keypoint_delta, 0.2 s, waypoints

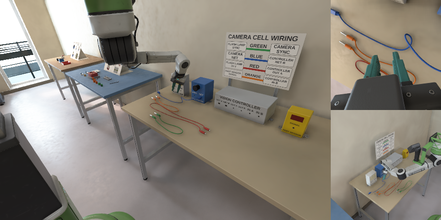R 34 487 1110, -23 93 27, 90 31 -30, 28. Base. Camera 595, -4 51 86, 100 8 0

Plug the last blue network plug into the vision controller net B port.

R474498530514511482520501493 B500500500
